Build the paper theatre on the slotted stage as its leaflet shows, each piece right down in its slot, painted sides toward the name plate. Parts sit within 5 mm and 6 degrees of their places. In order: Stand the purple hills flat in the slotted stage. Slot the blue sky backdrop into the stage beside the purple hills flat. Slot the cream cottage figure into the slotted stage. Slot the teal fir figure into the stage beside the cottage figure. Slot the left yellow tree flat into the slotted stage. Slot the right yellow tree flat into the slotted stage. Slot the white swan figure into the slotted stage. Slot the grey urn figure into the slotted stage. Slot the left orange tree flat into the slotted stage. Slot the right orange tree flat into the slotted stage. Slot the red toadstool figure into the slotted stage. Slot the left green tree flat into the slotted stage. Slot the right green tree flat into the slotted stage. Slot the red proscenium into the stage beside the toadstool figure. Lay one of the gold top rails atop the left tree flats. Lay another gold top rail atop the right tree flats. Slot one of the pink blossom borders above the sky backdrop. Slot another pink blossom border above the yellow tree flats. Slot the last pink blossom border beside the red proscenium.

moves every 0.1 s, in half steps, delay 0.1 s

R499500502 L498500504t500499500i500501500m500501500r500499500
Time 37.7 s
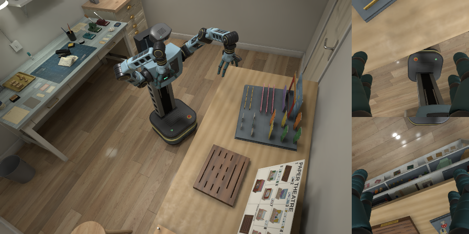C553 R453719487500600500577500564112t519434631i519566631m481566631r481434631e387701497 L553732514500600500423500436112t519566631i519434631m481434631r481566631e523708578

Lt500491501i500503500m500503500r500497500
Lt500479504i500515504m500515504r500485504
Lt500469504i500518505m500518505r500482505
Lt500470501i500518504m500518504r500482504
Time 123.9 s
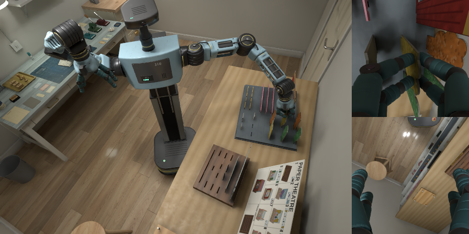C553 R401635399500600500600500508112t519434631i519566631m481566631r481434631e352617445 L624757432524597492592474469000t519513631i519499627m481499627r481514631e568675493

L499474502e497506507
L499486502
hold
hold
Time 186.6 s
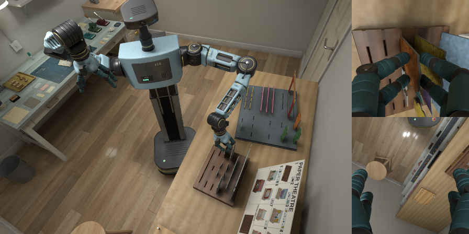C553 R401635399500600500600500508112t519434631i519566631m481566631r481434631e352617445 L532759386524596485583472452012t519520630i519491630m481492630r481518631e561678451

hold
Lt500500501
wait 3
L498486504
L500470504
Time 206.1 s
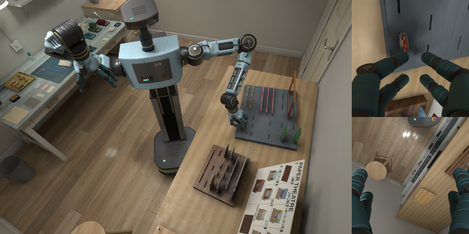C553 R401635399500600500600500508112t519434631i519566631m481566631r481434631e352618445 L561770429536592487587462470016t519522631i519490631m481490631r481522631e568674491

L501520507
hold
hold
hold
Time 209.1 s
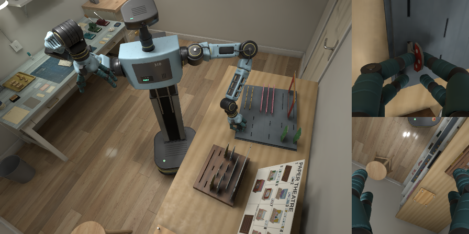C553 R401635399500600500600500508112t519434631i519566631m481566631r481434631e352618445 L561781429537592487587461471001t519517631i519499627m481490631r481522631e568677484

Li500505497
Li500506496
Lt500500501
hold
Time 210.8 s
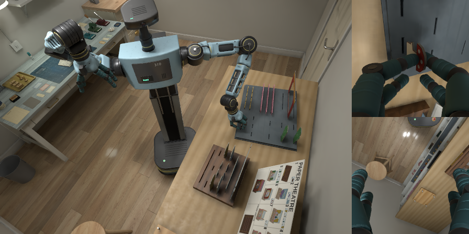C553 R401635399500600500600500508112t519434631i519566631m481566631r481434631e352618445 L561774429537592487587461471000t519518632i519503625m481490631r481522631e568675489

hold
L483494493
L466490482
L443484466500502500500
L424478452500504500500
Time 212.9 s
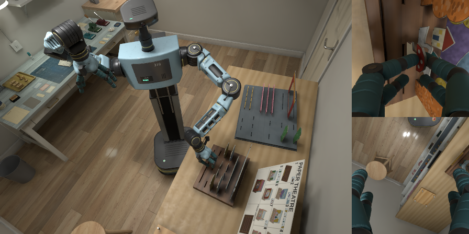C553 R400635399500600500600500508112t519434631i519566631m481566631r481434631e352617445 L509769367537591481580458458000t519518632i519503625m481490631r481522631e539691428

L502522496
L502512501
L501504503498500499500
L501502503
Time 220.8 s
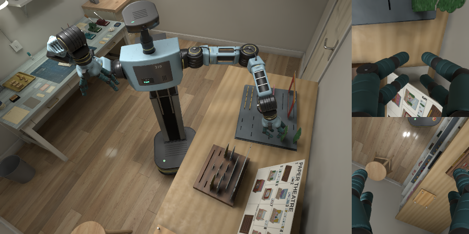C553 R401641399500600500600500508112t519434631i519566631m481566631r481434631e351623445 L592741391531594487587467465016t519523631i519490631m481490631r481522631e568679474

R497546503e505552498 L497544503e500552500
R497528503e507538499 L498526504e500540500
hold
hold
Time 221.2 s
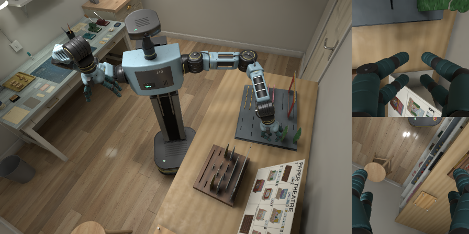C553 R401649399500600500600500508112t519434631i519566631m481566631r481434631e352631445 L592749391531594487587466465016t519523631i519490631m481490631r481522631e568688474

L497500501
hold
hold
hold
L512492507
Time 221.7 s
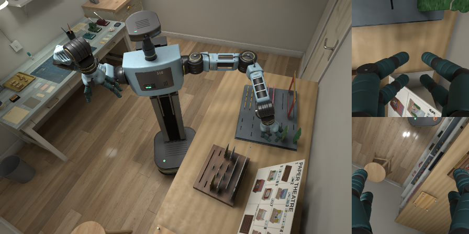C553 R401650399500600500600500508112t519434631i519566631m481566631r481434631e352632445 L592750391531594487587467465016t519523631i519490631m481490631r481522631e568689474

L531486515
L554478522500498500500
L571472527
L589468532501496503500
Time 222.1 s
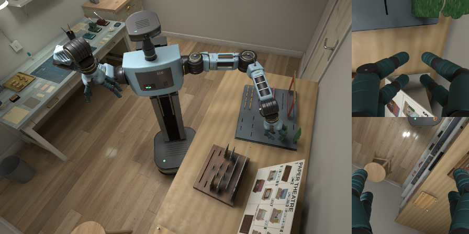C553 R401650399500600500600500508112t519434631i519566631m481566631r481434631e352632445 L598748393531594487588467465016t519523631i519490631m481490631r481522631e568689475

L603468538501496503500
L615478540503494503500
L619490542
L612508539502494501500
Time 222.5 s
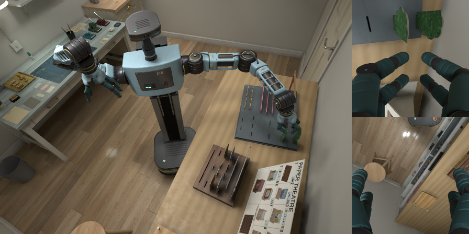C553 R401650399500600500600500508112t519434631i519566631m481566631r481434631e352632445 L615744398528595489589469467016t519523631i519490631m481490631r481522631e568688475

L600524534
L576536526500496500500
L553542519
L530538512501498498500
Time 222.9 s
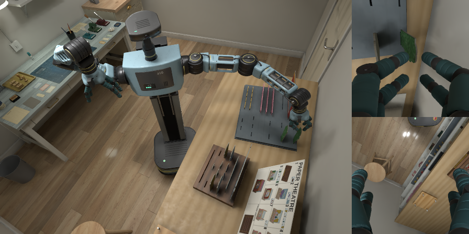C553 R401650399500600500600500508112t519434631i519566631m481566631r481434631e352632445 L631748403527596490590471469016t519523631i519490631m481490631r481522631e568689469

R497500503 L512530507
L503518503
hold
hold
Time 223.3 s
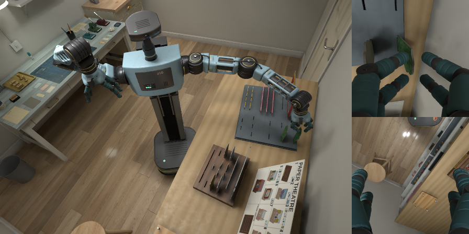C553 R401650399500600500600500508112t519434631i519566631m481566631r481434631e352632445 L634753404528596491591471469016t519523631i519490631m481490631r481522631e567691466

hold
hold
L497508501
L498518499
L498526499
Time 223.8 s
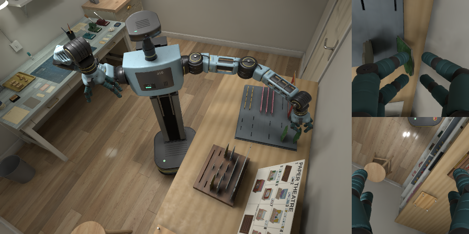C553 R401650399500600500600500508112t519434631i519566631m481566631r481434631e352632445 L634754404528596491590470469016t519523631i519490631m481490631r481522631e567691466

L498530499
L497530501
L497528503
R497500503 L497518503
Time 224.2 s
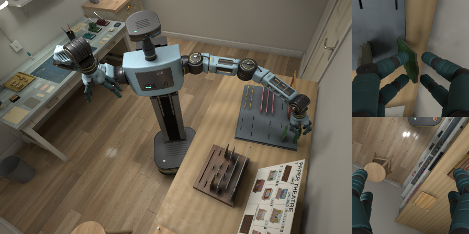C553 R401650399500600500600500508112t519434631i519566631m481566631r481434631e352632445 L634759404528596491590471469016t519523631i519490631m481490631r481522631e566693464

L497510503
hold
hold
hold
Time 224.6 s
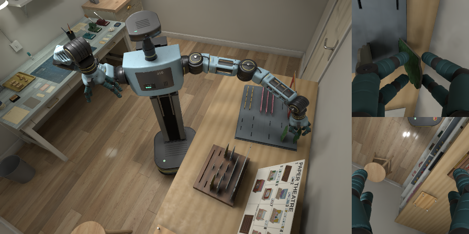C553 R401650399500600500600500508112t519434631i519566631m481566631r481434631e352632445 L634761404528596491590471469016t519523631i519490631m481490631r481522631e566694463

Lt500494500i500506497m500507497r500497500
Li500507497
Lt500494500i500507497m500507497r500497501
Lt500495500i500506497m500506497r500497500
Lt500497500i500505497m500505497r500496500
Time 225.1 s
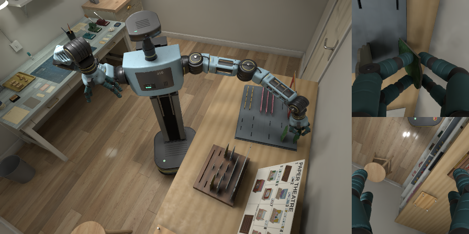C553 R401650399500600500600500508112t519434631i519566631m481566631r481434631e352632445 L634761404528596491590470469003t519516631i519497628m481497628r481520631e566694463

Lr500495500
Lt500498500i500505497m500504497
Lt500496500i500506497m500505497
Lt500495499m500506496r500496499
Lt500494498m500506496r500494498
Lt500494497i500505497m500506496r500493498
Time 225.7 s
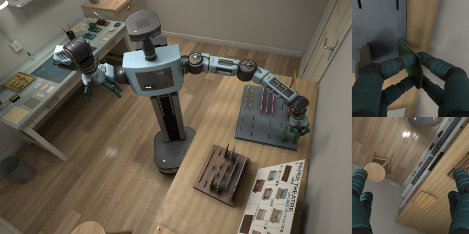C553 R401650399500600500600500508112t519434631i519566631m481566631r481434631e352632445 L634761404528596491590470469000t519514632i519500627m481501625r481515632e566694463

Lt500494497m500506496
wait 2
L497490501
L497482501
L497472501
L497466503
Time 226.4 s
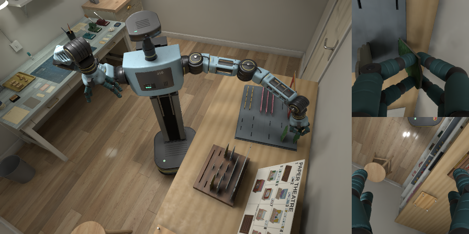C553 R401650399500600500600500508112t519434631i519566631m481566631r481434631e352632445 L634760404528596491590470469000t519514631i519500626m481501625r481515632e566693463

L497464503
L498464504
hold
hold
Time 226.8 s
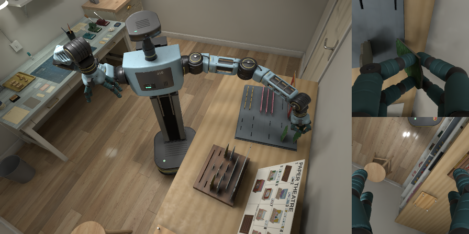C553 R401650399500600500600500508112t519434631i519566631m481566631r481434631e352632445 L634755404528596491590470469000t519514631i519500626m481501625r481515632e567692465

L497494503
hold
hold
hold
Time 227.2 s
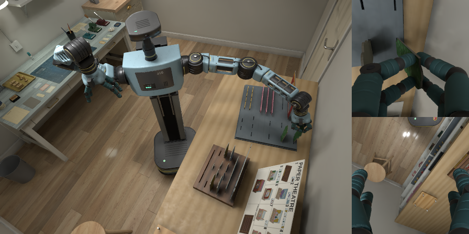C553 R401650399500600500600500508112t519434631i519566631m481566631r481434631e352632445 L634754404528596491590470469000t519514631i519500626m481501625r481515632e567691465

L487494488
L474490474
L455486456500502500500
L440482445
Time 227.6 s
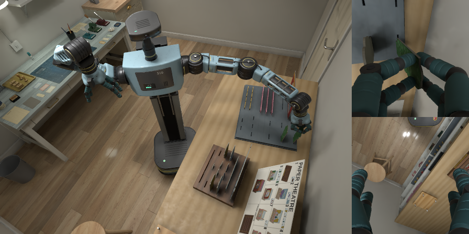C553 R401650399500600500600500508112t519434631i519566631m481566631r481434631e352632445 L632753401528596491590470469000t519514631i519500626m481501625r481515632e566691464

L422476438500502500500e499486491
L402468439498504499500
L386462452
L374458470498506499500
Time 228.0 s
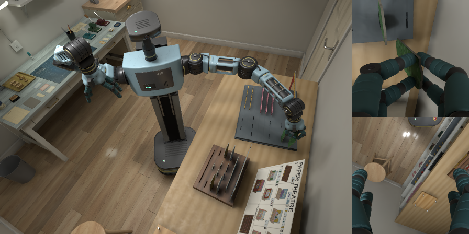C553 R401650399500600500600500508112t519434631i519566631m481566631r481434631e352632445 L619749391529595490590470468000t519514631i519500626m481501625r481515632e566690463

L370456495500506500500
L369454514500506500500
L371454532500506500500
L372454543500506500500
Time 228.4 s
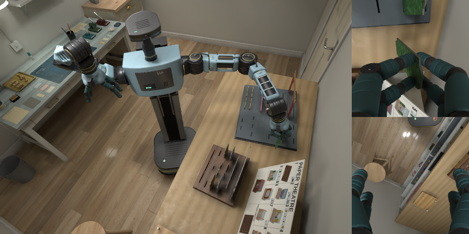C553 R401650399500600500600500508112t519434631i519566631m481566631r481434631e352632445 L599742390529595488588468465000t519514631i519500626m481501625r481515632e568688470

L374454550500508500500
L374456555500508500500
L373458557500508500500
L373462557500506500500
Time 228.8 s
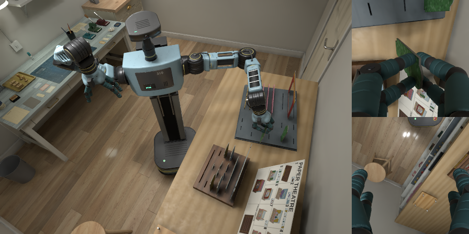C553 R401650399500600500600500508112t519434631i519566631m481566631r481434631e352632445 L578735397530594486586467462000t519514631i519500626m481501625r481515632e569688480

L372464554502506501500
L371468547502506501500
L366476536503506499500
L365484523503508499500
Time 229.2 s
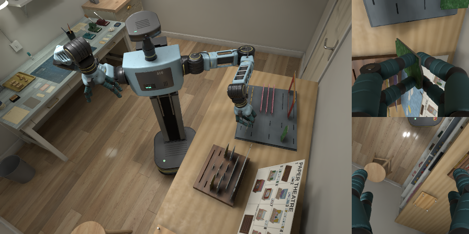C553 R401650399500600500600500508112t519434631i519566631m481566631r481434631e352632445 L558729405531594484584465459000t519514631i519500626m481501625r481515632e569687485

L367500498
L375516473500506500500e492492397
L389540449500506500500e482496385
L406560434500506500500e474502384
